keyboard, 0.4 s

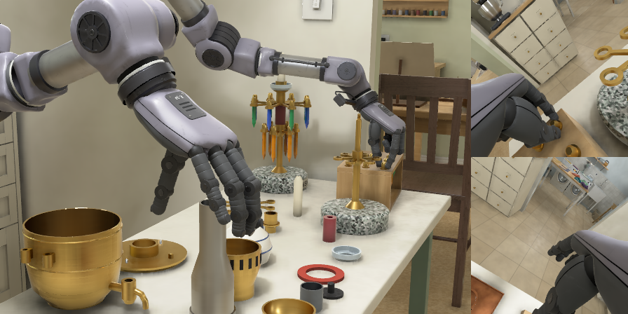R -33 235 772, 0 100 0, 88 0 -47, 96, tips 15 -12 123, 26 105 124, 5 106 125, -16 106 122, -40 102 103. L 356 386 1683, 0 100 0, -86 0 52, 1, tips 15 -35 126, 21 -58 127, 5 -44 74, -11 -40 66, -27 -38 60. Base. Camera 506, 0 22 98, 100 -1 0

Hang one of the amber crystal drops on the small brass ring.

L> r29 x1 thumb 1 -11 -5 index -1 11 -6 middle 0 0 -5 ring 0 0 -4 little 0 0 -3
